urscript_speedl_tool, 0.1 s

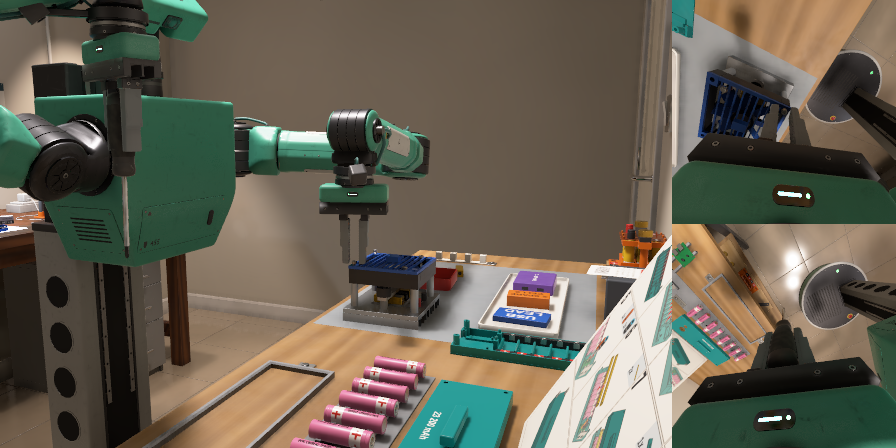R -259 5 710, -1 100 0, -71 -1 70, 29. L 29 201 950, 0 100 0, -99 0 15, 16. Base. Camera 309, 0 15 99, 100 1 0

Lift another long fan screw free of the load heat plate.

speedl(in_tool([0.000, 0.000, 0.000, 0.00, 0.00, 0.00]), a=5) # right
rq_move(255) # right
speedl(in_tool([0.000, 0.000, 0.000, 0.00, 0.00, 0.00]), a=5) # left
rq_move(255) # left
set_base([0.000, 0.000, 0.00])
